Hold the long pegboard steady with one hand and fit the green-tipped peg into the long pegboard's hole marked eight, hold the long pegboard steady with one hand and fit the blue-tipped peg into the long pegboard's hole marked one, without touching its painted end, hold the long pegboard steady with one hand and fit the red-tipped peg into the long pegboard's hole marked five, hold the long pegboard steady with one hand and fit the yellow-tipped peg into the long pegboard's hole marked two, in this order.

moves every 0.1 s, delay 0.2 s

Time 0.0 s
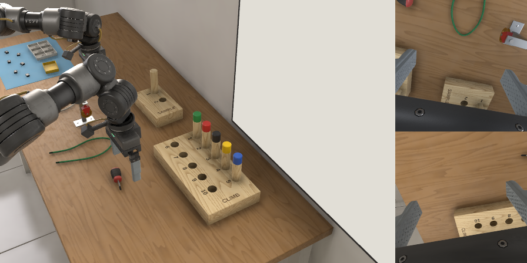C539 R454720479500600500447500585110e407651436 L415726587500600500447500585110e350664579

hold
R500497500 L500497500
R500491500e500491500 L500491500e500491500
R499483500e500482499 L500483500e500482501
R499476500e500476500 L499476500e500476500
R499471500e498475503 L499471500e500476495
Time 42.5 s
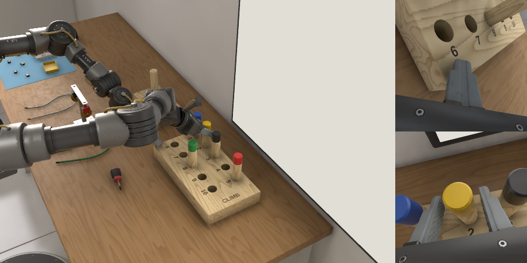C539 R510765573565566538551500414046e463692489 L468781570567553448480445419000e378710634

R476471482 L498478501501500500540
R477468479 L493470505500500500540
R481465474 L488466510500500500531
R485464471 L484465513
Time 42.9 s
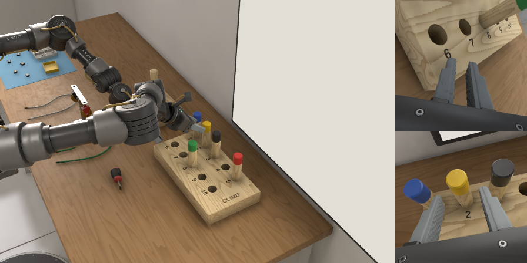C539 R501754565565566538551500414046e463683481 L468774571566554448480446418029e377702636

R488463467 L482465514
R489464468 L481466514e482470518
R490465469 L482466515e482470516
R491471474 L484471513e483474513
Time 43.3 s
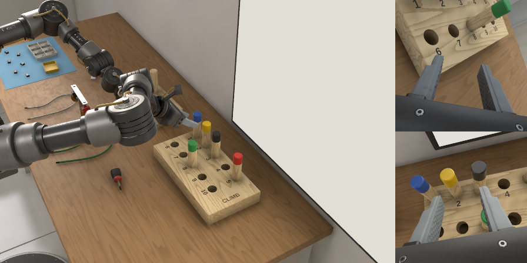C539 R495739553565566538551500414046e462673469 L461760576566554448480446418046e370691644

R494480482 L488479509
R497489490 L493488505
R499495496
L500499501
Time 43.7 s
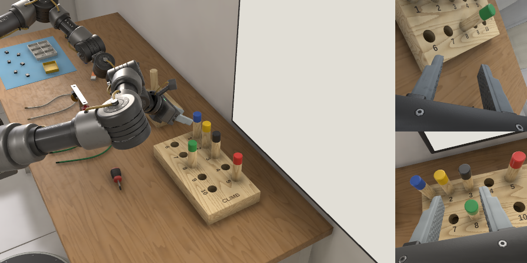C539 R492730545565566538551500414046e459668461 L455750580566554448480446418046e364683649

hold
L500500500
hold
hold
hold
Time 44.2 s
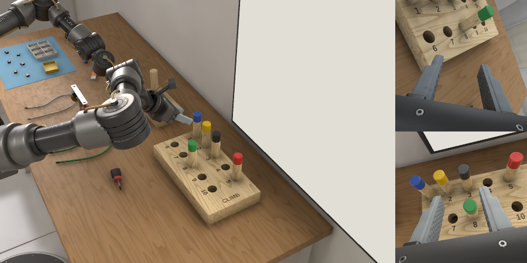C539 R492730545565566538551500414046e459668461 L455750580566554448480446418046e364682649

R499499500e499496500
Re499495500
hold
R499500500
hold
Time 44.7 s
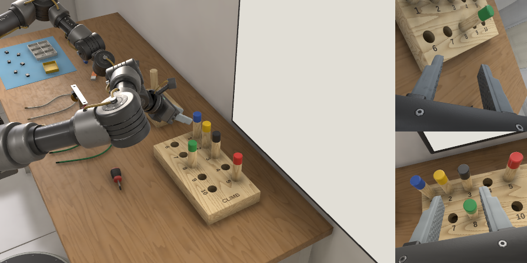C539 R492729545565566538551500414046e459666461 L455750580566554448480446418046e364682649

hold
hold
hold
hold
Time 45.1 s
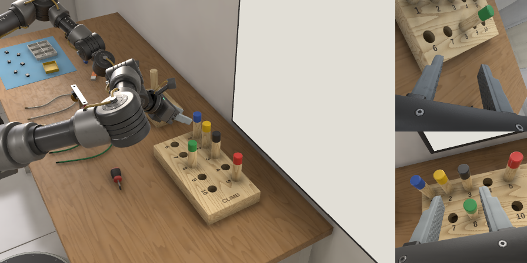C539 R492730545565566538551500414046e459666461 L455750580566554448480446418046e364682649

hold
hold
hold
hold
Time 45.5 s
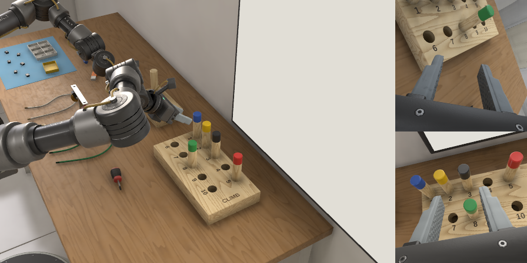C539 R492730545565566538551500414046e459666461 L455750580566554448480446418046e364682649

done
